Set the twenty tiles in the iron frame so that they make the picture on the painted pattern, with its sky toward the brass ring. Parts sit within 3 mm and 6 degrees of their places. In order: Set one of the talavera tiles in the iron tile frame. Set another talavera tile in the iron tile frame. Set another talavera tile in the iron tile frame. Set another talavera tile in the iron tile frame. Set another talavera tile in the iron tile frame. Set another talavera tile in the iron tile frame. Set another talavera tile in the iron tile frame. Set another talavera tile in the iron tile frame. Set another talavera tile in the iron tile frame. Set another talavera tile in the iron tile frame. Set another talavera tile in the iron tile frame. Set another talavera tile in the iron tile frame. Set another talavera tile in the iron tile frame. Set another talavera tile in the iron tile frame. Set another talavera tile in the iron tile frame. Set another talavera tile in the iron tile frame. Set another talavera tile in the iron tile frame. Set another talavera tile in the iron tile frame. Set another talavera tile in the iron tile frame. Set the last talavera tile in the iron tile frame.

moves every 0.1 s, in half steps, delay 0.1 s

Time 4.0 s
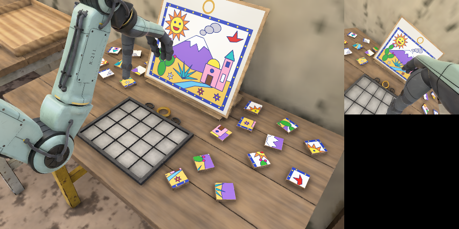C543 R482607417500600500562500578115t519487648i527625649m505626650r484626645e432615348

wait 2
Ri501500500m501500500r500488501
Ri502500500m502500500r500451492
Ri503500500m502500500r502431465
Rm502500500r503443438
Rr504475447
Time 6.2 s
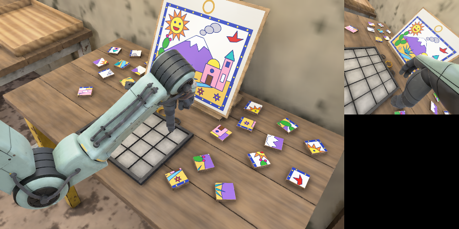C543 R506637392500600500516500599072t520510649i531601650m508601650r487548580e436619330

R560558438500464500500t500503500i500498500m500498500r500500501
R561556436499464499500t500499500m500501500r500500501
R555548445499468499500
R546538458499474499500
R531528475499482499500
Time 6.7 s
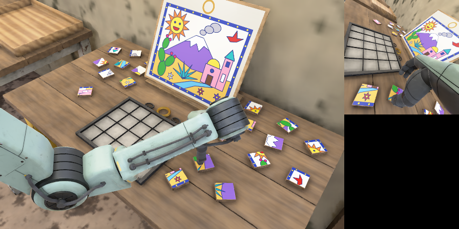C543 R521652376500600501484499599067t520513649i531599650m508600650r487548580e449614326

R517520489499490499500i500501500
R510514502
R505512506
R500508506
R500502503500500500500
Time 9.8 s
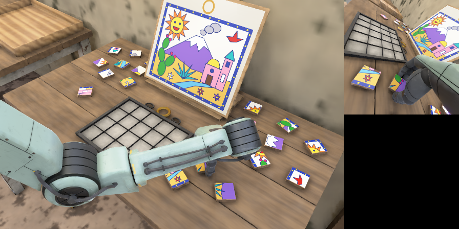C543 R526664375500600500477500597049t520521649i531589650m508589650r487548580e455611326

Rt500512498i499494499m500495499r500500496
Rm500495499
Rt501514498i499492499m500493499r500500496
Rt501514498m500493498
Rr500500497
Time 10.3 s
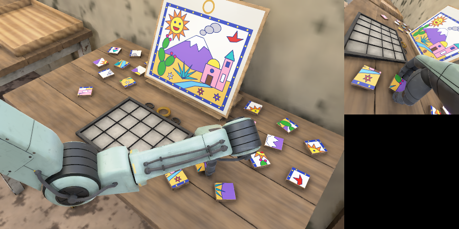C543 R526664375500600500476500597047t519521649i531588650m508587650r487548575e455611326

Rr500501497
hold
Rr500501497
hold
Ri500493499r500501497
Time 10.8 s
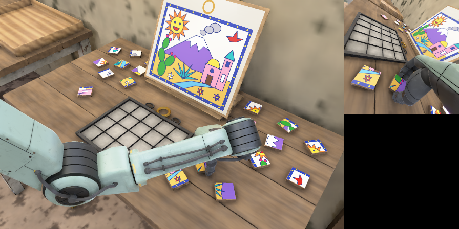C543 R526664375500600500476500597047t520521649i530587650m508587650r487550571e455611326

hold
hold
R499490499r500501499
R496474501
R488462505500498500500
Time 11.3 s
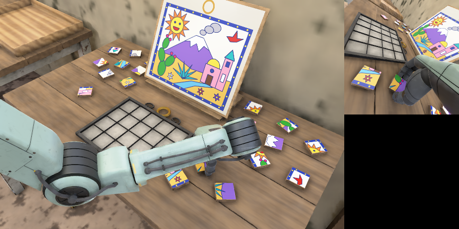C543 R526664375500600500477500597047t520521649i531587650m508587650r487551567e455611326

R475458512500494500500
R458464519500488500500
R441476527500484500500
R422488536499478501500
R409496540500476503500
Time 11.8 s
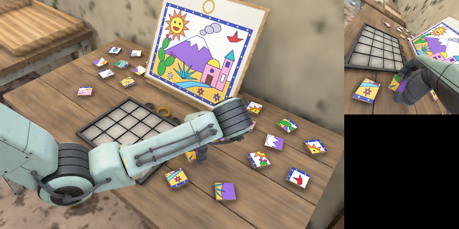C543 R517654379501600500469500595047t520521649i531587650m508587650r486551567e450613328

R405500541501474501500
R403502542501474501500
R404500544500474503500
R404500544500474503500
R404500544501474501500
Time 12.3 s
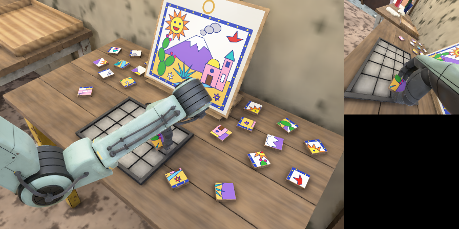C543 R491654390501600500447500585047t520521649i531587650m508587650r486551567e437618331

R403500542501474501500
R403502542501474501500
R406504542500476503500
R423504537500480503500
R442508531501484501500
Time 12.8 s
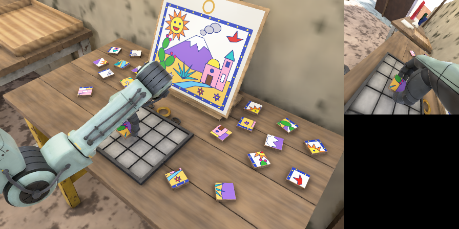C543 R464654402501600500428501569047t520521649i531587650m508587650r486551567e427621333

R465512524501490501500
R482514516
R494514511501498501500
R498512507
hold
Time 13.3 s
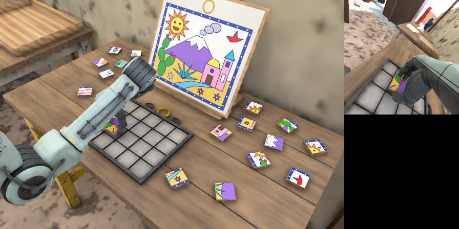C543 R455657408500600500422500563047t520521649i531587650m508587650r486551567e424621334

R499500501t502514498
hold
hold
R503514503t501511499i499495499m500495499
R505524506500502500500t500504500i500498500m500498500
R503520503t499500500i500501500m500501500
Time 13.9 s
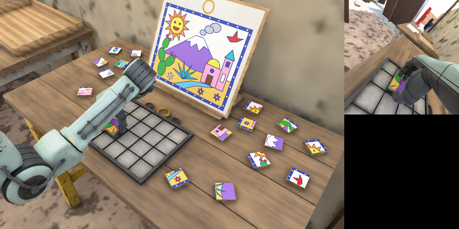C543 R455659409500600500422500563047t520521649i531587650m508587650r486551567e424621334

R501510501t500499500
Ri500501500m500501500
Rt500499500i500501500m500501500
Rt500497500i500503500m500503500
Rt500495500i500507500m500508500r500499504
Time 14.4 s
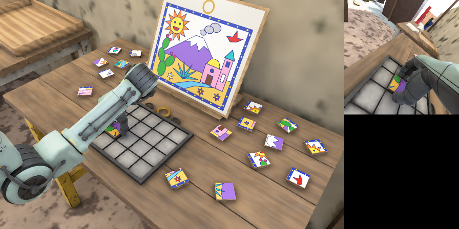C543 R456662409500600500422500563051t520519649i531589650m508589650r486551567e424621334

Rt500497500r500499506
Rt500500499r500499507
Rr500499507
Rr500499506
R500498500t499499500i500501500m500501500r500499504
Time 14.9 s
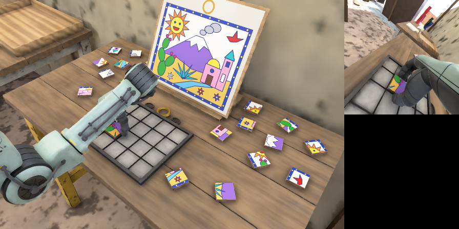C543 R456662409500600500422500563061t520516648i531596650m509596650r487550575e424621334

R499486501t499495501i500505500m500504500r500499502
R497472503500498500500t500493501i500508500m500507500
R492470510500496500500t500494500
R486474521500492500500
R476480536500484500500
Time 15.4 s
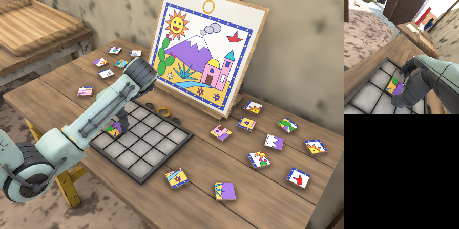C543 R455657410500600500422500562074t520510649i531603650m509603650r487548579e425621335

R465484551500478500500
R453490567499472501500
R447496578499468501500
R444500581501466501500
R444500581503466500500
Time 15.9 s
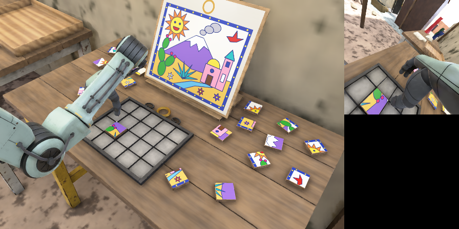C543 R444654426500600499410501543076t519508649i531604650m509603650r487548579e428616349

R444500581503466500500
R444498581501466501500
R445500580501468501500
R447500578503470500500
R452504566503474500500
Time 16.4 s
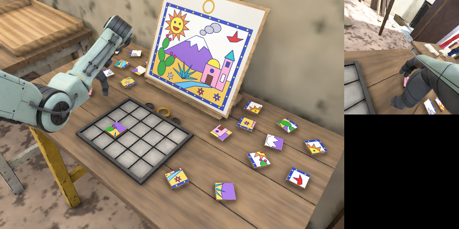C543 R429654448500600499401500511076t519508649i531604650m509604650r487548579e428605371

R461506552500480500500
R474510534500486500500
R485512519503494500500
R491514508
R494512505
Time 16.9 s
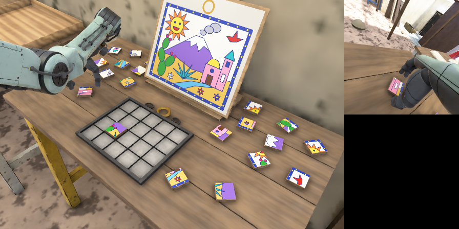C543 R419656461500600499400500494076t519508649i531604650m509604650r487548579e425593386

R497506503
hold
hold
R501514501t500505500i499498500m500497500
R503530503t500508500i499494500m500493500
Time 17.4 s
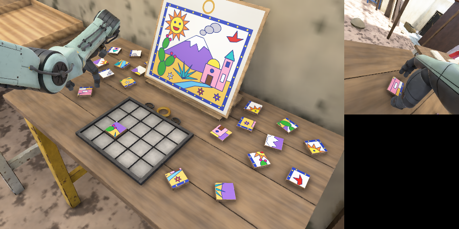C543 R418658462500600500400500494076t519508649i531604650m509604650r487548579e425592386

R503532503t500511500i500491500m500490500
R501524501t500511500i500490500m500489500
R500512500t500510500i500490500m500490500
Rt500509500i500489500m500495500
Rt500497500i500494500m500499500
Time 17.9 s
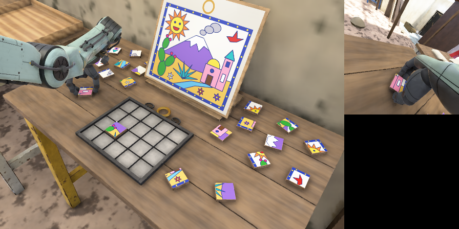C543 R418664462500600500400500494050t519522649i531592650m509591650r487548579e426590388

Rt500501499i500499499m500498499
Rt501507499i499497499m499495499r500500498
R501504499t501514498i499495499m499494498r500500496
R501502499
R501490499t501513498i500493499m500493498r500500496
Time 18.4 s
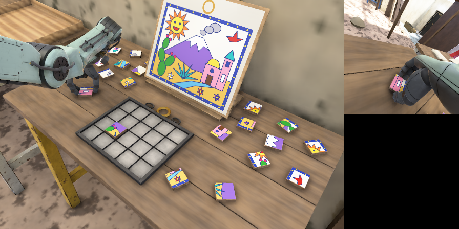C543 R418664462500600500400500494048t519522649i530589650m508589650r487548577e426590388

R503474497500502500500r500500497
R508462490500508500500r500500497
R515458481500514500500m500493499r500501497
R524466470500524500500
R532476460500532500500r500501497
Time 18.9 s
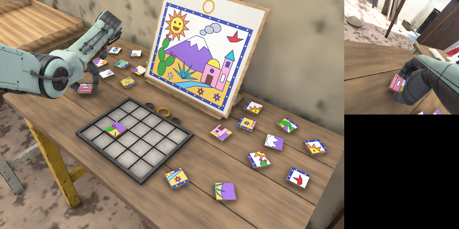C543 R420657460500600500400500500047t520522648i531589650m508588650r487549572e426596383

R541488450499540501500
R548496443499546501500r500501498
R554500435500552500500
R559500428500558500500r500502499
R563500424499562501500
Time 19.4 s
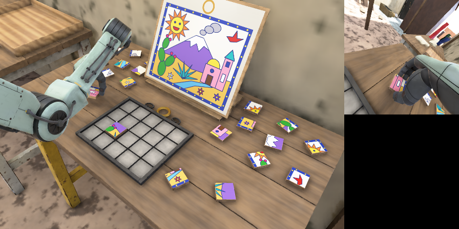C543 R432654446500600501408500539047t520522649i531589650m508588650r487550568e427611362

R565502422499562501500
R563502424499562499500
R563502424499562499500
R565500422499564499500
R566500424499564499500
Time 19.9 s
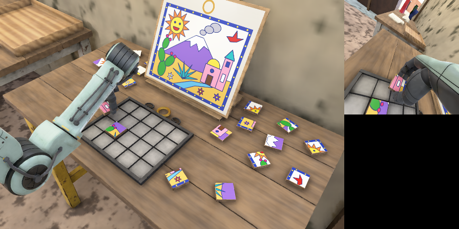C543 R450654425500600500446499584047t520522649i531589650m508588650r487552568e421621336

R566502424499562499500
R566502424499562499500
R563500424499562499500
R563500424499564499500
R565502422499564499500
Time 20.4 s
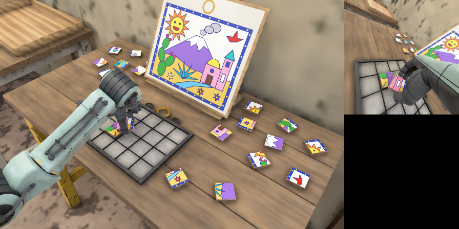C543 R467654404499600501503499600047t520522649i531589650m508588650r487552568e411625320

R566502424499562499500
R564504428497558500500
R555508442496548498500
R542510459497536497500
R528512477499522499500
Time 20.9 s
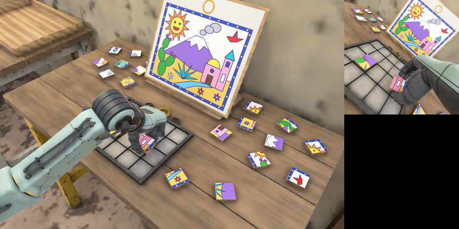C543 R484654384499600501555500583047t520522649i531589650m508588650r487552568e403625313

R519514491499510499500
R513514499
R508512503
hold
hold
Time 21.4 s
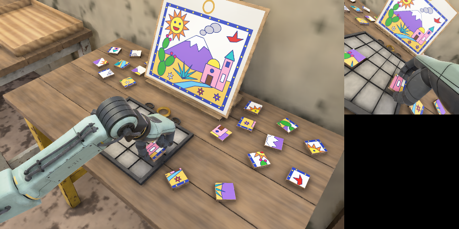C543 R489658381500600500564500577047t520522649i531589650m508588650r487552568e403625313

hold
R497512500t500509499i499496500m500496499
R496522498t500502500i500499500m500499500
R497520500t500499500i500501500m500501500
R497510500
